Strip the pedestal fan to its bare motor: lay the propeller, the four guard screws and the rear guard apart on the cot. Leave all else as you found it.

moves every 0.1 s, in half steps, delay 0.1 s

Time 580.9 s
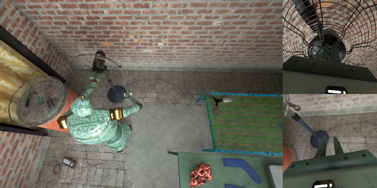C566 R435910440486567573598500518024e480832354 L336841481503498600418443501009e308828360

L501500496498500434500
L501500496498500476500
hold
L501500496500500500500
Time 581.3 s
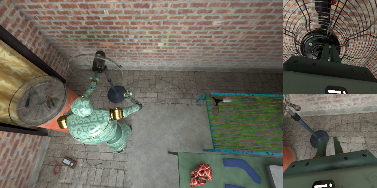C566 R435910440486567573598500518024e480832354 L335841481503499600401490503009e310829358

hold
hold
hold
L501500496502500548510
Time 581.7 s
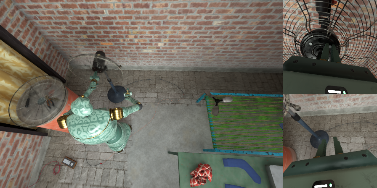C566 R435910440486567573598500518024e480832354 L335841481503499600400490503009e310829358

L501500496503500594509
L500500497505498612500
L500500500504498614500
L500500500502498613500e481478513
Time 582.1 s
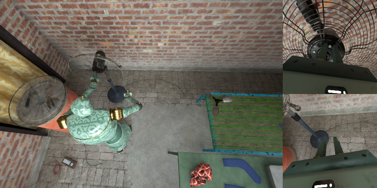C566 R435910440487567573598500518024e480832354 L336841480503498600427431501018e308828359

L500498500503500611500
L498500499503500611500
L498500499503498611500
L500498500503498611500
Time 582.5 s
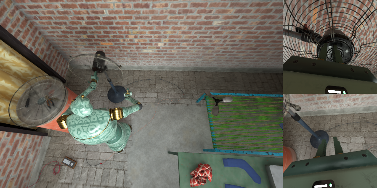C566 R435910440487567573598500518024e480832354 L336841480503498600513401498018e304823363

L500498500502500613500e488474516
L498500499502500613500
L498498499503498611500
L500498500503498611500
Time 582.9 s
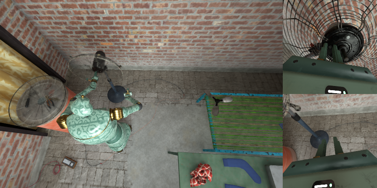C566 R435910440487567573598500518024e480832354 L336841480503499600576435497018e302819365

L502498501503500611500
L500500500503500611500e495472516
L498498499503498611500
L498498499503498611500
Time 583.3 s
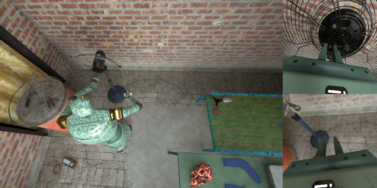C566 R435910440487567573598500518024e480832354 L336841480503498600599513498018e301814368

L500498500502498610500
L500498500502498610500
L501498498502500613500e507470515
L500498500502500613500
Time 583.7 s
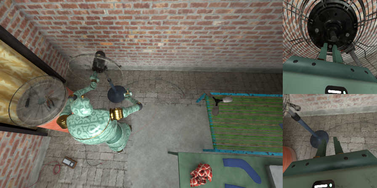C566 R435910440487567573598500518024e480832354 L336841480502498600557582500018e302809371

L500498500502498610500
L500498500502498610500
L502498501503498611500
L500498500503498611500e518474513
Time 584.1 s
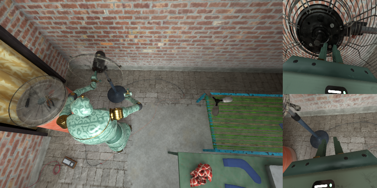C566 R435910440487567573598500518024e480832354 L336841480502498600467594502018e305802374

L500498500502498603500
L498498499500500564500
L501498498501500523500
hold
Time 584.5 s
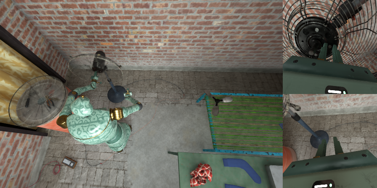C566 R435910440486567573598500518024e480832354 L336841480503498600426567503018e307798375

hold
L500500500497500453482
L498500499497502406500
L500500497497502389500
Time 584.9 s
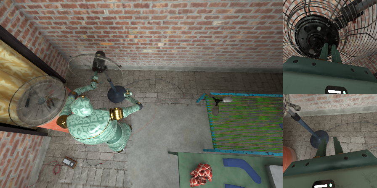C566 R435910440486567573598500518024e480832354 L336841481502499600452588502009e305801375

L500500497498502387500
L500500497498500387500e490522490
L500500497497500389500
L500498497497500389500
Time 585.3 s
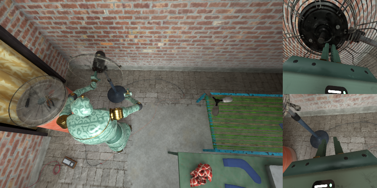C566 R435910440486567573598500518024e480832354 L336841481503499600533594500009e302806372

L500498497498500387500
L500498497498500387500
L500498497498500390500
L500498497498500390500
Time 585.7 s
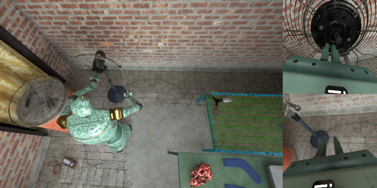C566 R435910440486567573598500518024e481832354 L336841481503499600588548498009e301810370

L500498497497500389500e498520489
L498498496497500389500
L498498496497500389500
L498498496498500387500
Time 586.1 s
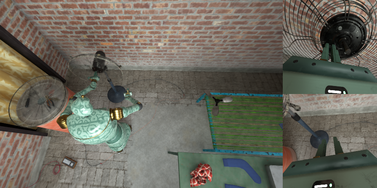C566 R435910440487567573598500518024e481832354 L336841481503499600590457497009e301817366

L498498496498500387500
L498498496497498389500e507520488
L498498496496498390500
L498498496497500389500
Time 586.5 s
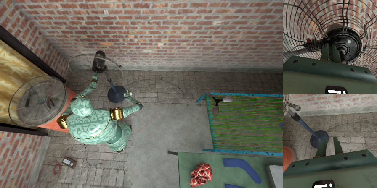C566 R435910440486567573598500518024e480832354 L336841481503499600529404498009e303821364

L498498496497500389500
L498498496497500389500
L498498496495500388500
L498498496495500388500e514516488
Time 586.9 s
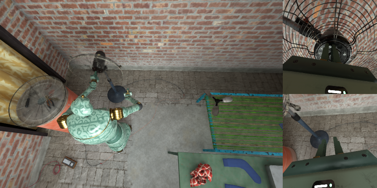C566 R435910440486567573598500518024e480832354 L336841481503498600457410500009e305825361

L499498494497500389500
L499498494497500389500
L499498494496500396500
L501498496498498434500
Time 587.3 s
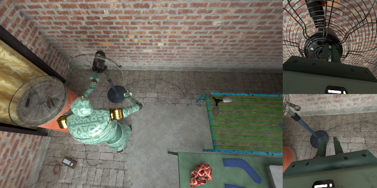C566 R435910440486567573598500518024e480832354 L336841480503499600405470503009e309829359

L501498496500498476500
hold
hold
L501500496502500548510e484494505
